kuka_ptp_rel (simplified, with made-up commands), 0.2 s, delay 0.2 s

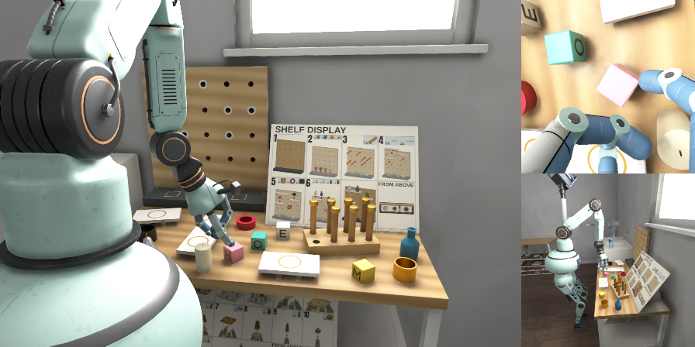R joints 1 43 136 -127 30 -10, 349 -106 74, 21 -41 -89, -68 59 -43, 52, tips 0 26 108, 33 19 147, -33 19 147. Torso joints 301. Base. Camera -424 -311 502, 93 15 -33, 15 -99 -2

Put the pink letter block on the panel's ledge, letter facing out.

PTP_REL {A1 1.02, A2 2.37, A3 -1.72, A4 -1.80, A5 0.44, A6 0.92}
GRIP(52.2)
SET_thumb({thumb_x 0.0, thumb_y 0.4, thumb_z -1.1})
